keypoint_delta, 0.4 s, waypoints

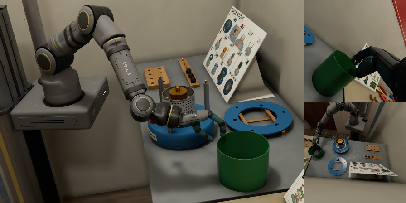R 114 593 902, 55 83 -8, 82 -56 -12, 22, tips 12 22 104, 20 57 105, 5 57 105. Base. Camera 734, -5 46 89, 99 10 0

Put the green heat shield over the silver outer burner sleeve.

R500537501509494500492505503t500506500i500496500m500494500
